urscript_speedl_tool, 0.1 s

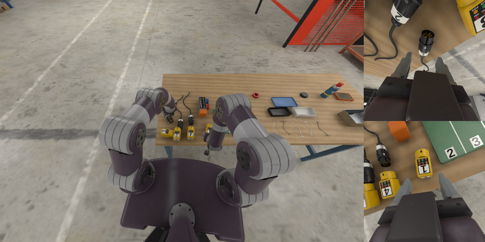R 194 760 354, 13 78 61, 98 0 -21, 72. L -102 759 529, -16 94 28, -86 1 -51, 64. Camera 1688, 0 85 52, 100 0 0

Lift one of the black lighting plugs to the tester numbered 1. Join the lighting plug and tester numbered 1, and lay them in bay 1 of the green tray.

speedl(in_tool([-0.002, 0.003, 0.025, 0.00, 0.00, 0.00]), a=5) # right
rq_move(60) # right
speedl(in_tool([0.004, 0.002, 0.027, 0.00, 0.00, 0.00]), a=5) # left
rq_move(81) # left
